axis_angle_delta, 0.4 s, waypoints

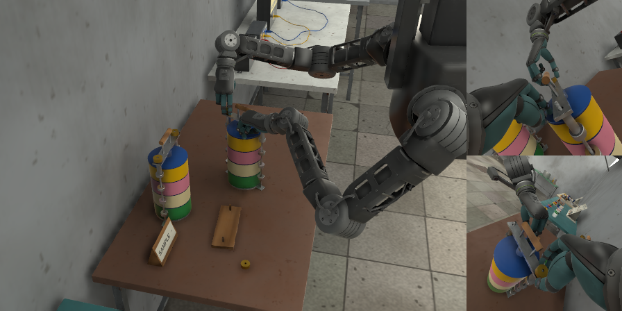R 569 -276 276, 0 0 -100, 5 100 0, 29, tips 15 25 125, 24 69 125, 6 68 125, -10 41 62. L 506 -174 238, 40 -26 -88, -75 45 -48, 0, tips 16 -55 118, 25 -54 127, 5 -40 118, -10 -42 57. Base. Camera 430 1193 1125, 7 -81 -58, -100 -8 -1

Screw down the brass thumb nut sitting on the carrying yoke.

right position: -0.2 0.1 0.0; rotation: 0.02 0.00 1.00 13.2; gripper: 2.8; thumb: 0.0 0.0 -0.1; index: 0.0 0.0 0.0; middle: 0.0 0.0 0.0; ring: 0.0 0.0 0.4
left position: -0.3 0.1 -1.7; rotation: 0.83 0.55 0.05 1.9; thumb: 0.2 -0.7 -0.4; index: -0.4 1.5 -0.6; middle: 0.0 -0.1 0.0; ring: 0.0 -0.1 -0.3
base: 0.0 0.0 0.0
